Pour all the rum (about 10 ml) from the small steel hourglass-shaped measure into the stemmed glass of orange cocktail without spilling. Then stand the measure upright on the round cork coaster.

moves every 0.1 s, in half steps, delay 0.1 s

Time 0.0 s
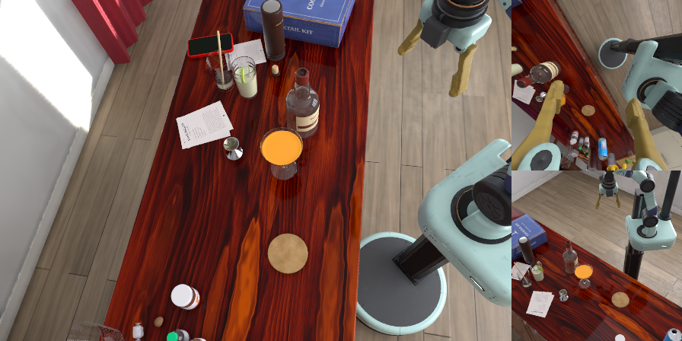C564 R557638359500600500558500418100e579602319

hold
R500504500
R500516500e500516500
R500530500e499532502
R500542500e500542500
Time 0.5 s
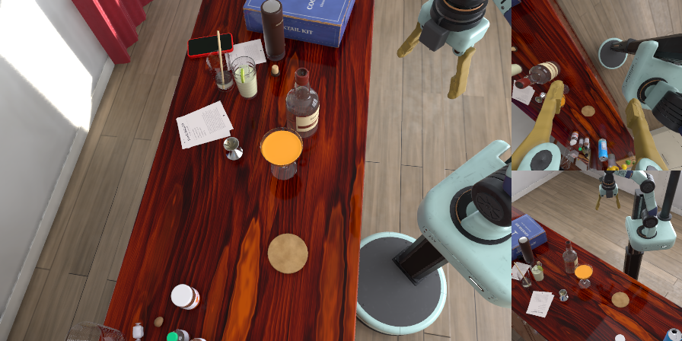C564 R557641359500600500558500418100e579603319

R500552500e502542495
R500552500e502542495
R500544500e501542498
R500542500e500542500
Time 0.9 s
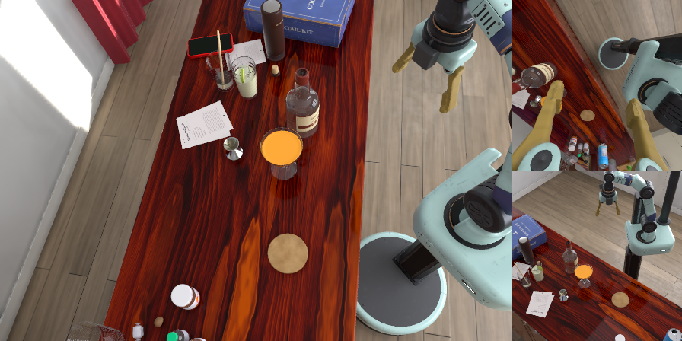C564 R557651359500600500558500418100e579612318

R500540500e500542500
R500540500e500542500
R500540500e500542500
R500540500e500542500
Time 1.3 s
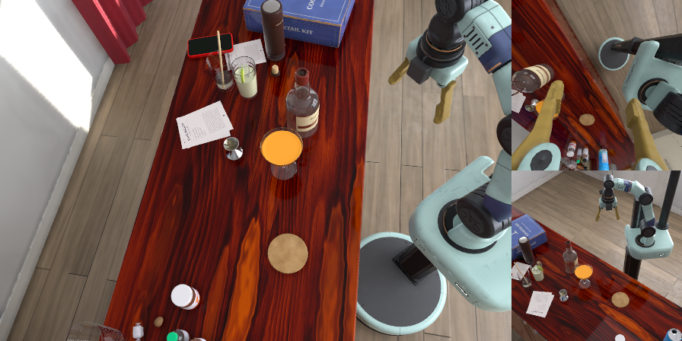C564 R557660359500600500558500418100e579621318

R500540500e500542500
R500534500e498542504
R500520500e498534505
hold
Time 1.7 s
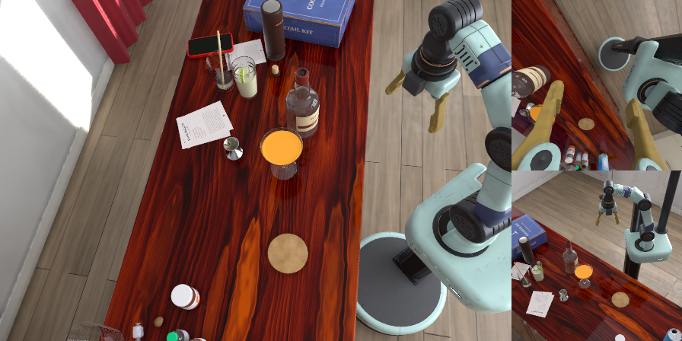C564 R557668359500600500558500418100e579630318

hold
hold
hold
hold
R490502498500498500500
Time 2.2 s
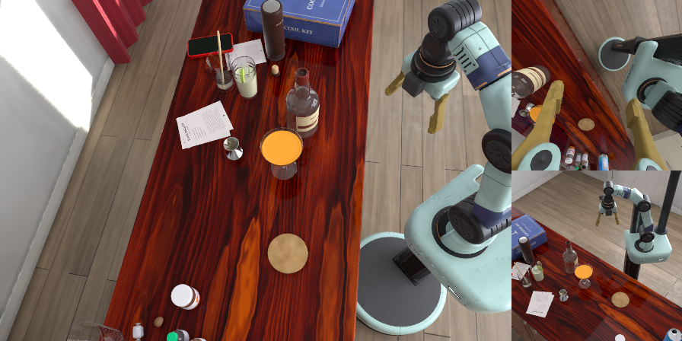C564 R557668359500600500558500418100e579632319

R477504497503494499500
R458508497505486498500
R439510499508480497495
R417514500513474495500
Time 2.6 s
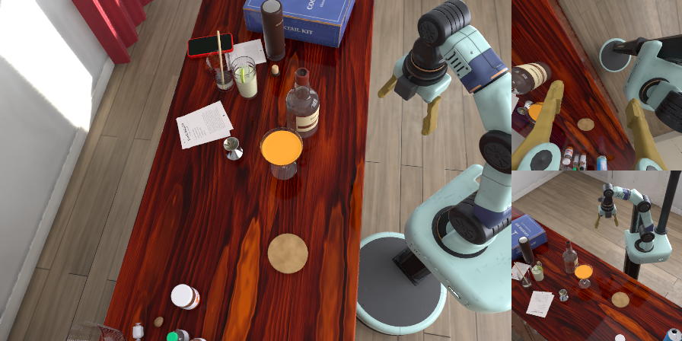C564 R552669358501600502562501422100e577632319

R398518503521468496489
R382518509531462499500
R374516512539460500493
R371512515546458501500
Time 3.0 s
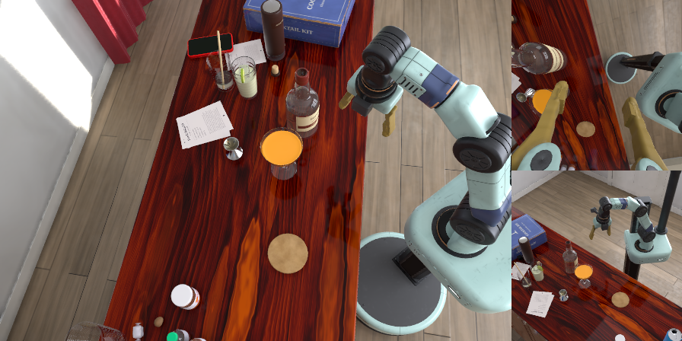C564 R532672359504598518578508438089e567635321

R368508516549458502494
R365504512553458504500
R364500510557458504495
R363498503560456503500
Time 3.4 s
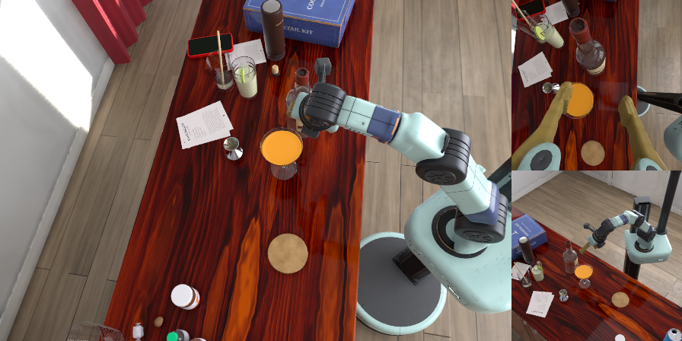C564 R504675362495586551593523470076e553641318

R363500494560454503500
R367510485561454501500
R374526479560456498500
R388552476555460494500
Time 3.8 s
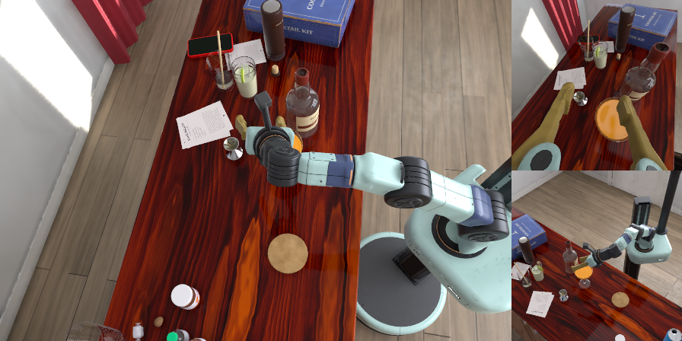C564 R476676361475558578596526512071e541651312

R407580478549464489500
R438600488538474488500
R468608499525482489500
R492596508513490490500
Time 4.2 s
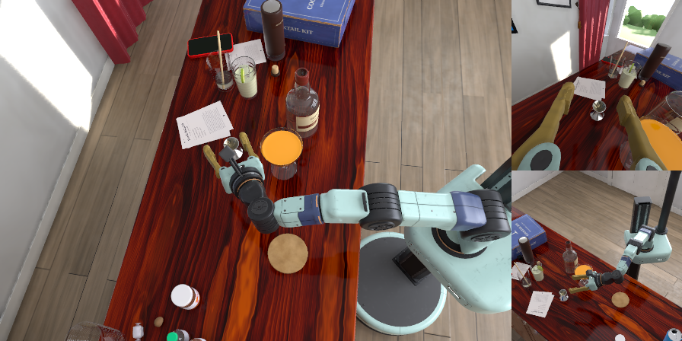C564 R458692357459531586591509541071e533667308

R506576511508496492500
R509552510504500495500
R508532508
R505516504499500497500
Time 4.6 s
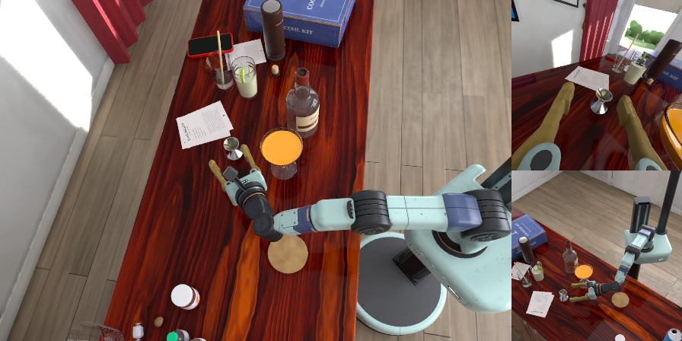C564 R457708359457527586589501545071e530675308

hold
hold
hold
R501504503500502500500
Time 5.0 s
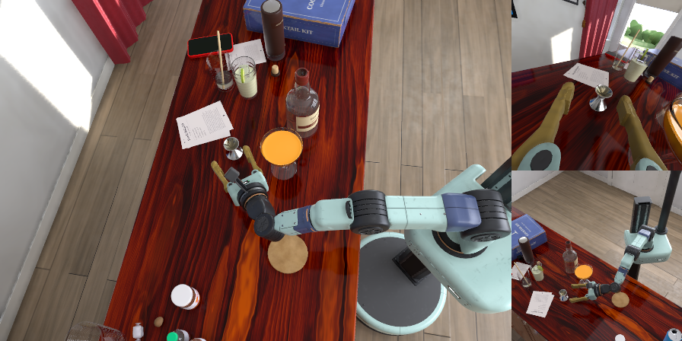C564 R458710360457528586589500545071e530675309

R500508504
R500514504500502500500
R499516506499502502500
R501518507500502500500
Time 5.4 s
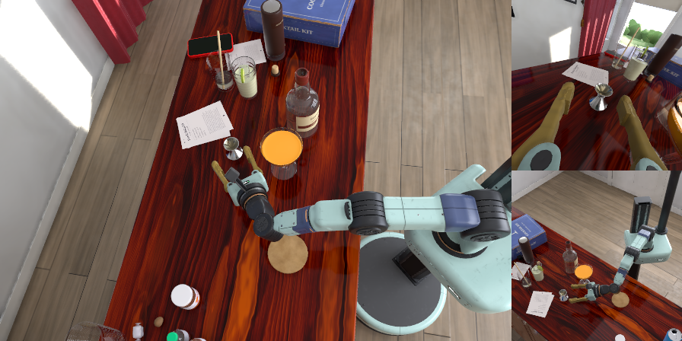C564 R458713360458528587590500543071e530677309

R502518510500502500500
R501520512500502500500
R501520513
R502522516
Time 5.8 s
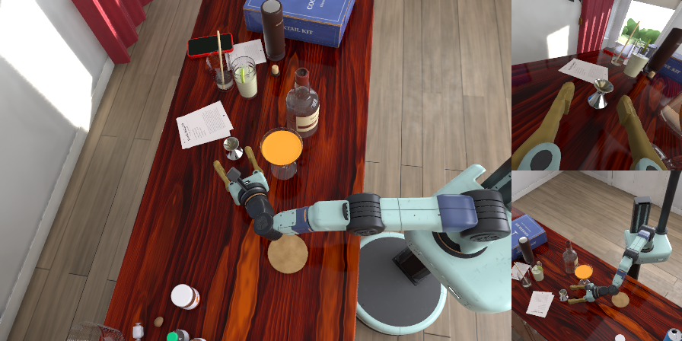C564 R458717363460528587591500542071e529681310

R503522517
R501520518500498500500
R498520519
R496518520500496500500
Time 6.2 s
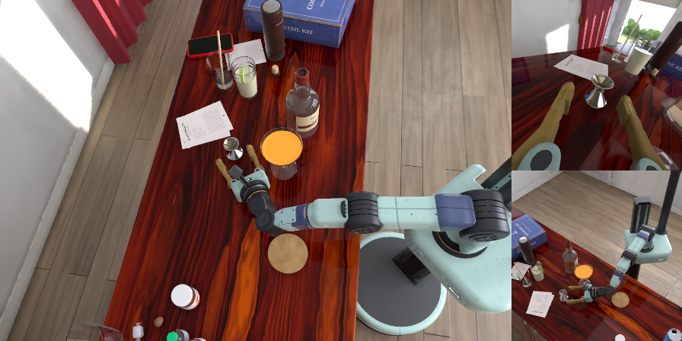C564 R458721366459528587590500543071e529684312

R495516522500494500500
R493512521500492500500
R490510522500492500497
R488506521500492500500
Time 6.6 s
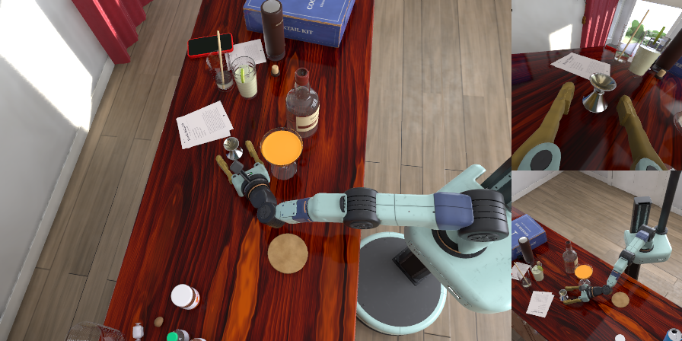C564 R457724371455527585589500546071e530687315

R488502523500490500493
R486500522500488500500
R488500523500488500491
R492500518500490500500
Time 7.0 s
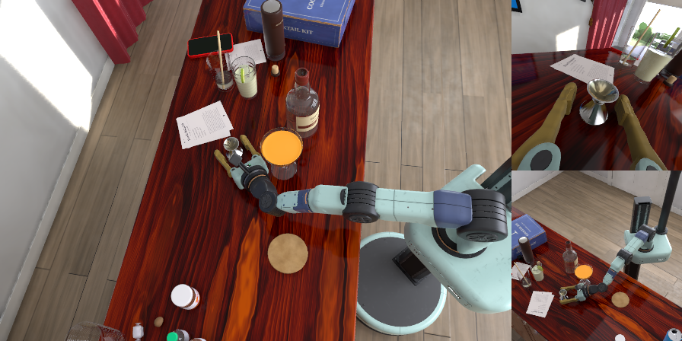C564 R454725376449527582585500553062e530688319

R494500513500494500500
R497500507500496500500
hold
hold
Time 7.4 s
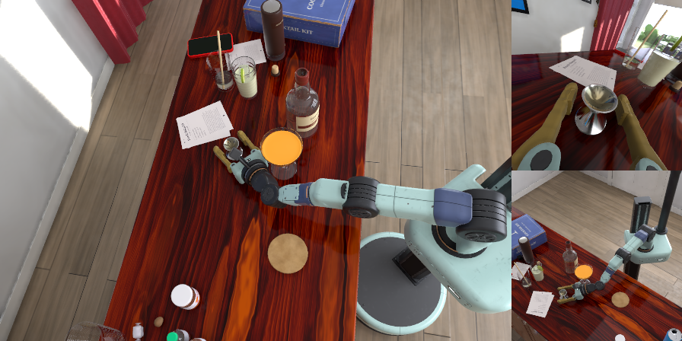C564 R454725379446528579583500556062e531688321

R498500499500500500486
hold
R501500498
hold
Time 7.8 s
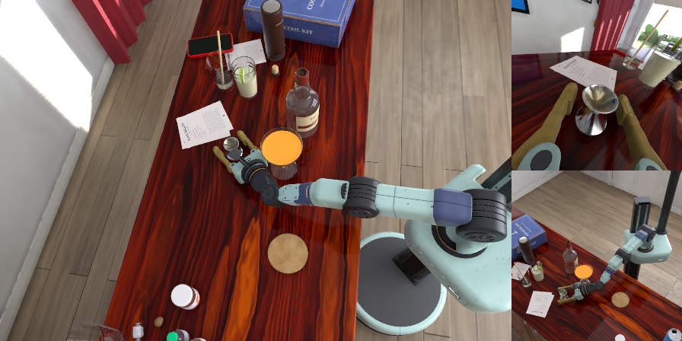C564 R453725379446528579582500557061e531688321

hold
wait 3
R497496501499500502495
R497494501499500502488
R497496501
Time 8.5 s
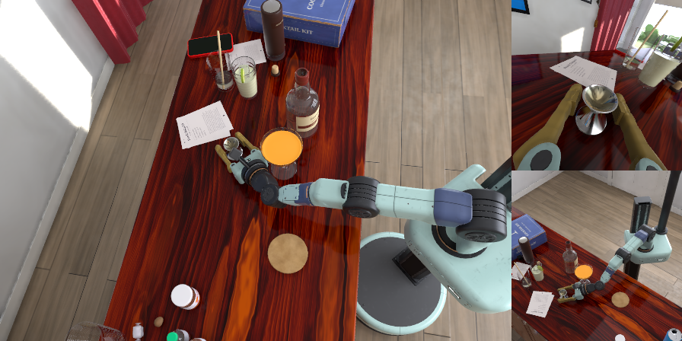C564 R453725378446528579582500557048e531688321

R497496501
hold
hold
hold
